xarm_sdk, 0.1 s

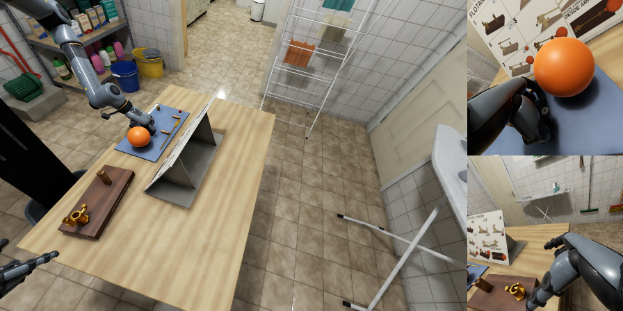R 590 -87 964, -32 70 -64, 93 35 -9, 71, tips 17 -13 122, 29 105 124, 6 44 75, -13 40 66. L 324 414 787, 0 -1 -100, -82 -57 0, 15, tips 17 -24 107, 26 -68 109, 6 -44 75, -13 -40 67. Base. Camera 978 66 1510, -27 56 -78, 81 57 13
right.set_servo_cartesian([590.0, -86.9, 963.5, -172.3, -49.6, 104.8])
right.set_gripper_position(630)
right.move_thumb(16.6, -13.2, 121.7)
right.move_index(29.0, 105.1, 123.8)
right.move_middle(5.6, 43.8, 75.3)
right.move_ring(-13.1, 40.5, 66.4)
left.set_servo_cartesian([323.9, 413.8, 787.1, 179.8, -0.3, -55.2])
left.set_gripper_position(136)
left.move_thumb(17.5, -24.2, 107.4)
left.move_index(25.9, -68.3, 108.9)
left.move_middle(5.6, -43.9, 74.7)
left.move_ring(-13.1, -40.4, 66.7)
base.move(0.0, 0.0, 0.0)

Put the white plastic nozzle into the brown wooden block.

right.set_servo_cartesian([590.1, -86.8, 963.5, -172.3, -49.6, 104.8])
right.set_gripper_position(627)
right.move_thumb(16.7, -13.2, 121.8)
right.move_index(29.1, 105.2, 124.1)
right.move_middle(5.6, 43.8, 75.2)
right.move_ring(-13.2, 40.5, 66.5)
left.set_servo_cartesian([323.5, 414.0, 786.7, 179.8, -0.3, -55.1])
left.set_gripper_position(117)
left.move_thumb(17.5, -27.2, 107.4)
left.move_index(25.9, -65.4, 108.9)
left.move_middle(5.6, -43.7, 74.0)
left.move_ring(-13.1, -40.4, 66.8)
base.move(-0.1, 0.0, 0.0)
